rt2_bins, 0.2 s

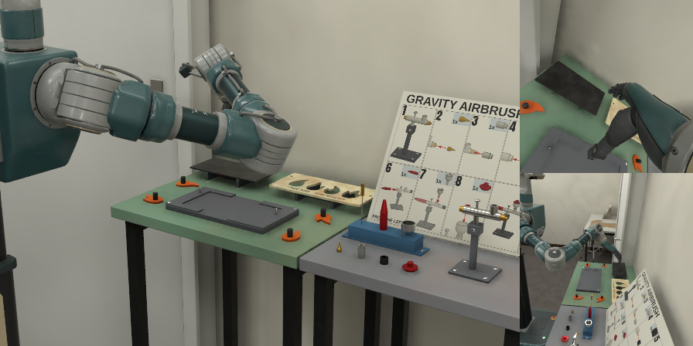R 597 -44 131, -2 0 -100, 100 5 -2, 96, tips 15 -19 119, 21 113 120, 4 114 122, -13 113 118, -28 111 98. Base. Camera -880 -1312 683, 74 60 -31, 63 -78 0

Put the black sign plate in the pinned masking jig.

0 148 157 114 128 128 129 0 128 128 128 128 128 128 128 128 128 128 128 128 128 128 128 128 128 128
